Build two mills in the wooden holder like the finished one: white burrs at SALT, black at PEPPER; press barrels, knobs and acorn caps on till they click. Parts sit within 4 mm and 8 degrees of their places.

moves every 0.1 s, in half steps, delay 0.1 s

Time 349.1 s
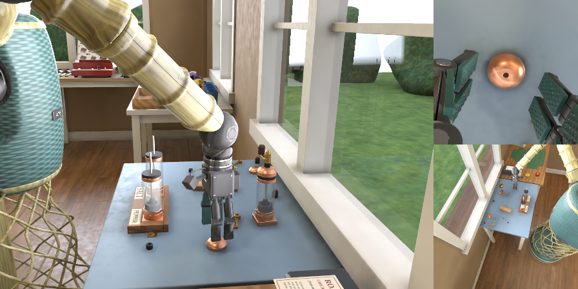C517 R502614459501600500472500596069e430481398

hold
R500514500
R500526502e512518500
R500534502500498500500
R500534500
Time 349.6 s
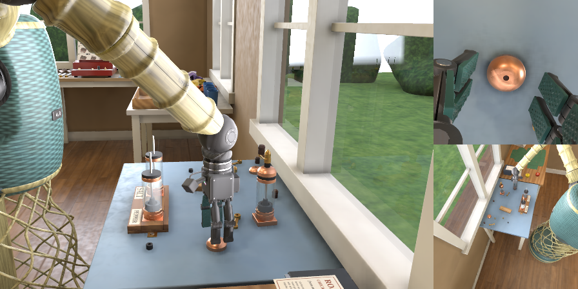C517 R502617459501600500471500596069e432484399

R500528500
R498518502
R500508502500500500500
R500502500
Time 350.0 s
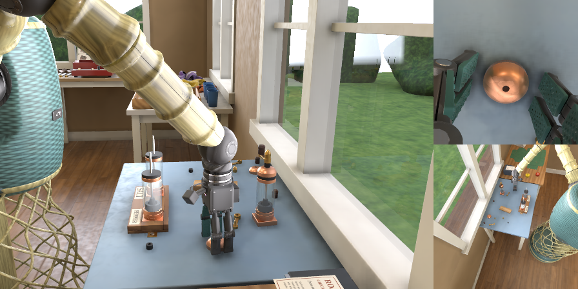C517 R502623459501600500471500596069e434486400

hold
R500498500500500500460
R500498502500500500460
R500498502500500500460
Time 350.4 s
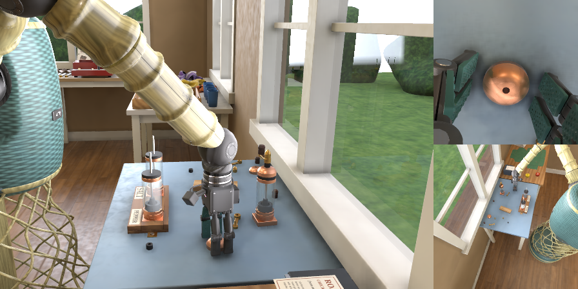C517 R502623459500600500471500596066e434486399

R500500502500500500460
R500500500500500500490
R500500500500500500490
R500500500500500500490
